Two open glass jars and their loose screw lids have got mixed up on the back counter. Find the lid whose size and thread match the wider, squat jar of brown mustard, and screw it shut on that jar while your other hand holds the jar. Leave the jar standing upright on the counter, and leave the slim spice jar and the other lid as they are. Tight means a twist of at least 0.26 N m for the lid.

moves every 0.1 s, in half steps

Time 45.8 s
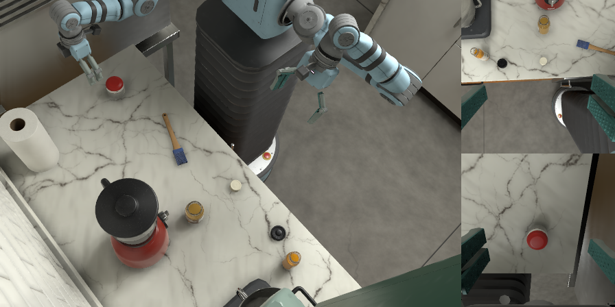C565 R410788450500600500434500575120e452749488 L560736394469590470437504577120e626720402

hold
L496500498
L485502485503496506500
L467506463503490512500
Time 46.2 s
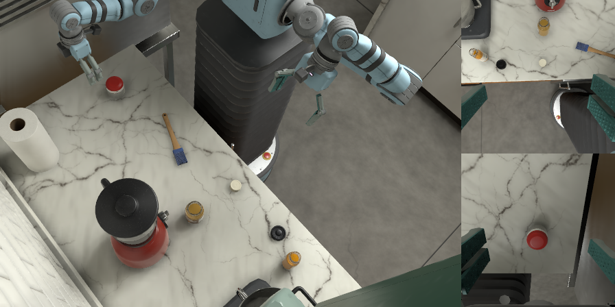C565 R410788450500600500434500575120e452749488 L558736392467589470435501576120e626719403

L444516437506484520500
L430532408506474524500e467540471
L426554384506466526500
L436582369504458524500
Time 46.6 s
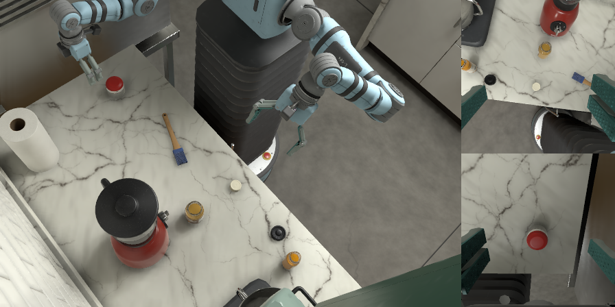C565 R410788450500600500434500575120e453749488 L546744374460586469424487564120e618729395

L456616359500452520500
L486648363495450512500
L523674378490450501500
L558688401487452491500
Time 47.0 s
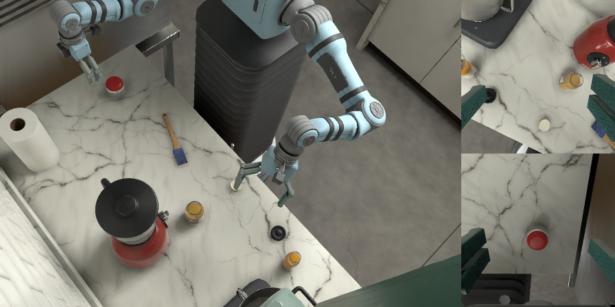C565 R410788450500600500434500575120e453749488 L542775345465583457408480535120e613747395

L584686432486460483500
L597668463486468479500
L593636488488478479500
L576596499492486481500
